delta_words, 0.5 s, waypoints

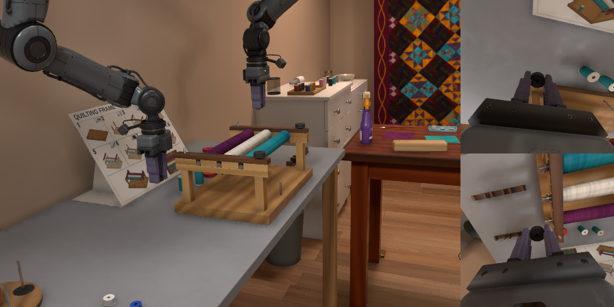R 81 235 1478, 0 100 0, -42 0 -91, 29. L -218 369 1172, 0 100 0, 43 0 90, 28. Base. Camera 1262, -2 26 97, 100 6 0

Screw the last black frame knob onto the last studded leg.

R right 0 tipaway 0 close 28 L right 40 up 108 near 13 tipaway 0 close 28 B500500500
